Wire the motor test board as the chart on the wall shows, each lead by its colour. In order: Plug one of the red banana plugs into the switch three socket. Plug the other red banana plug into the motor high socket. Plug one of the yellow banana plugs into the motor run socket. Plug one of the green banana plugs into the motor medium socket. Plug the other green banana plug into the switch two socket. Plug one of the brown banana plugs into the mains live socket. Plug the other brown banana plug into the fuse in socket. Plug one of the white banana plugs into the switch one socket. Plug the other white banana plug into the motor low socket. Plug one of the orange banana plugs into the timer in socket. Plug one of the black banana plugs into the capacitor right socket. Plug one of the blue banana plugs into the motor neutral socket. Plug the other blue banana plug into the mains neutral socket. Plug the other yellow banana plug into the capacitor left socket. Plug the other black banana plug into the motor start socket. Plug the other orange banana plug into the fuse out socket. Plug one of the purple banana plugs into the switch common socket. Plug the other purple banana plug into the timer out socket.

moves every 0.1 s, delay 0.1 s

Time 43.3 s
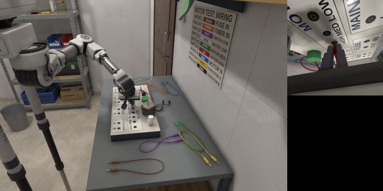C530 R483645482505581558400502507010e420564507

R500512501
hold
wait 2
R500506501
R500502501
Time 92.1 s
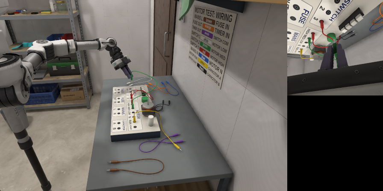C530 R481621511551580469554498584010e380564475

R497533503e501516501
R498524502
R499515501
R500508500
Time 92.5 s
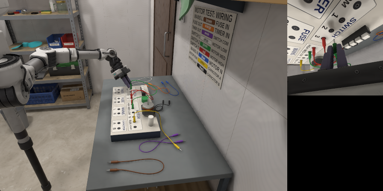C530 R480636512551580469554498584010e381572475

hold
hold
hold
hold
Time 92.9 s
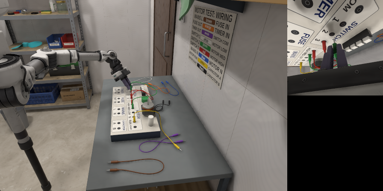C530 R480638512551580469554498584010e381573475

hold
hold
R500499500
hold
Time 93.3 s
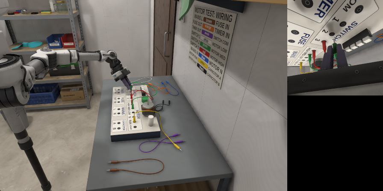C530 R480638512551580469554498584010e381573475

hold
hold
R499504499499500501500
R499508498498500501500
R499510499
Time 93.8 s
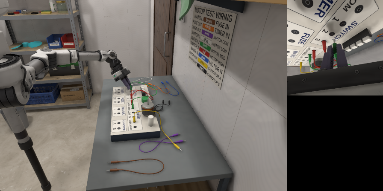C530 R480638512550581469554499584010e381573475

R499509500499500500500
R500509500
R500509500
R500510500
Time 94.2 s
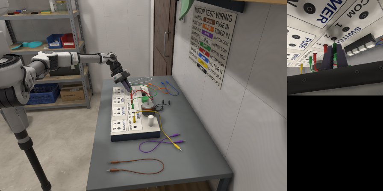C530 R479642512550580467554500584010e382576475

R500513500
R500515500500500501500e504504500
R500514500
R500514499
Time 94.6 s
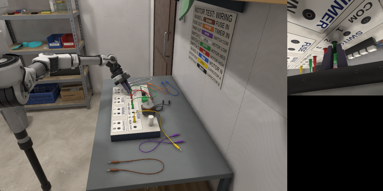C530 R479645512551580467554500584010e382578475

hold
hold
hold
R500506500
R500503500
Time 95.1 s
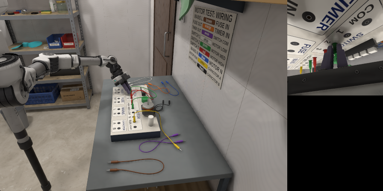C530 R479646512551580467554500584010e383579475

R500501499
R500500499
hold
hold
